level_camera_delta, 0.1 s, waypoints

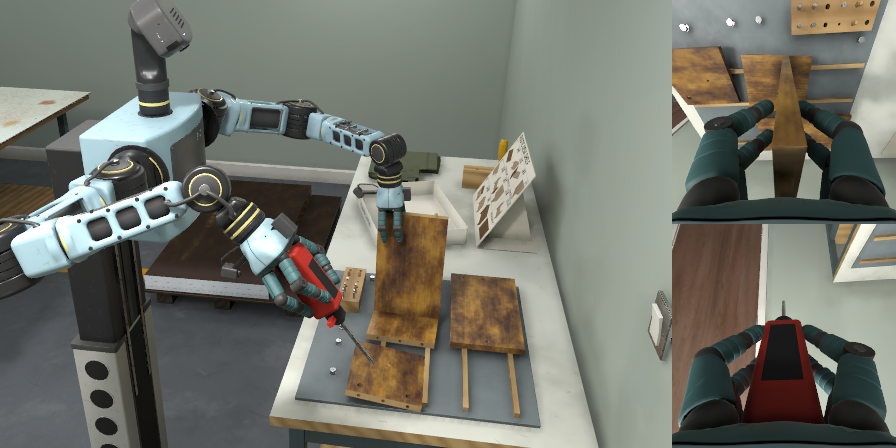R -16 534 851, 72 67 -17, 23 0 97, 35, tips 19 -26 129, 19 25 130, -19 25 130, -19 -25 130. L 154 776 1520, 10 99 -3, 21 1 98, 21, tips 18 19 131, 19 -18 131, -19 -18 131, -19 18 131. Base. Camera 1044, 1 44 90, 100 -1 0

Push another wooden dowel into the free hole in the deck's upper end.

R501500501500500500485t500530488i501454470m501456473r501545471 L499514501500500500501t500501500i500499500m500501500r500499500 B500500500
